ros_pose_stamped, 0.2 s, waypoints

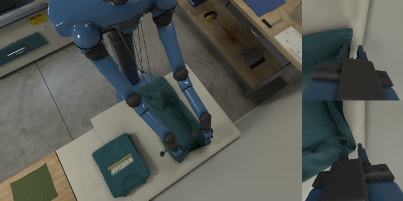R 816 -80 54, 63 7 -77, 77 8 63, 30. L 823 136 54, 62 -13 -77, 76 -16 63, 30. Base. Camera 685 -229 1243, -26 16 -95, 52 85 0
right_pose: {position: {x: 0.8158, y: -0.0804, z: 0.0536}, orientation: {x: 0.630, y: 0.700, z: 0.250, w: 0.226}}
right_gripper: {position: 0.0304}
left_pose: {position: {x: 0.8228, y: 0.1359, z: 0.0539}, orientation: {x: 0.732, y: 0.592, z: 0.213, w: 0.261}}
left_gripper: {position: 0.0301}
base: {forward: 0.0000, left: 0.0000, turn_left: 0.000}

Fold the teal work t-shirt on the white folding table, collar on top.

right_pose: {position: {x: 0.8344, y: -0.0811, z: 0.0616}, orientation: {x: 0.627, y: 0.697, z: 0.259, w: 0.234}}
left_pose: {position: {x: 0.8398, y: 0.1370, z: 0.0614}, orientation: {x: 0.728, y: 0.589, z: 0.221, w: 0.273}}
base: {forward: 0.0001, left: 0.0002, turn_left: 0.000}
